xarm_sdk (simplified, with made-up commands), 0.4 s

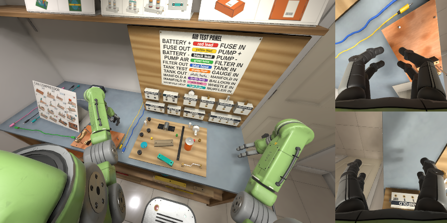R 447 -368 149, 11 -6 -99, -8 99 -6, 126, tips 18 -74 147, 18 74 147, -18 74 147, -18 -74 147. L 466 480 115, 0 1 -100, -86 51 0, 32, tips 18 24 146, 18 -24 146, -18 -24 146, -18 24 146. Base. Camera 110 19 747, 65 15 -74, 23 -97 0
right.set_servo_cartesian([446.5, -368.3, 149.4, -176.3, 5.8, -175.1])
right.set_gripper_position(850)
right.move_thumb(18.4, -73.9, 146.7)
right.move_index(18.4, 73.7, 146.7)
right.move_middle(-18.4, 73.7, 146.7)
right.move_ring(-18.4, -73.7, 146.7)
left.set_servo_cartesian([466.5, 480.1, 115.4, 179.8, 0.5, -120.9])
left.set_gripper_position(215)
left.move_thumb(18.4, 24.0, 146.5)
left.move_index(18.4, -23.9, 146.1)
left.move_middle(-18.4, -23.5, 146.0)
left.move_ring(-18.4, 23.6, 146.5)
base.move(0.0, 0.0, 0.0)

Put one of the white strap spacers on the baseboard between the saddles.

right.set_servo_cartesian([446.7, -368.7, 149.2, -176.4, 5.8, -175.1])
right.move_index(18.4, 73.6, 146.7)
right.move_middle(-18.4, 73.6, 146.7)
right.move_ring(-18.4, -73.6, 146.7)
left.set_servo_cartesian([513.8, 409.3, 118.3, 180.1, 0.0, -89.6])
left.set_gripper_position(216)
left.move_thumb(18.3, 23.4, 146.4)
left.move_index(18.4, -24.0, 146.0)
left.move_middle(-18.4, -23.4, 145.9)
left.move_ring(-18.4, 23.7, 146.4)
base.move(-0.1, 0.1, 0.0)
